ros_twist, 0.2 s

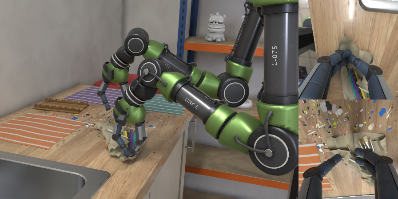R 520 -79 991, 0 1 -100, -100 2 0, 28, tips 0 -23 145, 12 22 147, -12 22 146. L 390 118 935, -2 0 -100, 100 1 -2, 0, tips 0 6 146, 12 -1 146, -12 -4 147. Base. Camera 86 950 1330, 28 -92 -27, -95 -30 5

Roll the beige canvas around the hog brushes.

right_twist: {linear: {x: -0.118, y: -0.041, z: 0.002}, angular: {x: -0.01, y: 0.04, z: -0.01}}
right_gripper: {position: 0.028}
right_thumb: {thumb_x: 0.000, thumb_y: 0.000, thumb_z: 0.000}
right_index: {index_x: 0.000, index_y: 0.000, index_z: 0.000}
right_middle: {middle_x: 0.000, middle_y: 0.000, middle_z: 0.000}
left_twist: {linear: {x: 0.000, y: 0.000, z: 0.000}, angular: {x: 0.00, y: 0.00, z: 0.00}}
left_gripper: {position: 0.000}
left_thumb: {thumb_x: 0.000, thumb_y: 0.000, thumb_z: 0.000}
left_index: {index_x: 0.000, index_y: 0.000, index_z: 0.000}
left_middle: {middle_x: 0.000, middle_y: 0.000, middle_z: 0.000}
cmd_vel: {linear: {x: 0.000, y: 0.000}, angular: {z: 0.00}}
